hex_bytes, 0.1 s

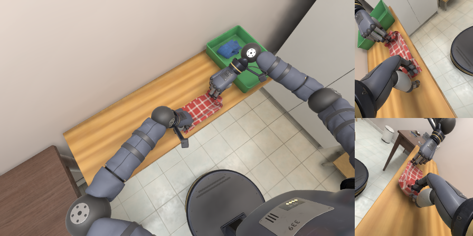R 167 723 372, -17 98 -12, -80 -20 -56, 0, tips 16 43 122, 24 55 124, 6 53 124, -10 43 56, -22 42 51. L 8 731 214, -18 98 -12, -80 -22 -57, 20, tips 15 -29 124, 23 -64 126, 6 -65 125, -10 -40 66, -21 -39 60. Base. Camera 751, -1 94 34, 100 1 0

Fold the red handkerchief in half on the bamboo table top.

7FC7FE8007EC7FE7FCFFF800800800800800800800800800800800800800800800800800800800800800C78800800800800800800800800800800800800800800800800800800
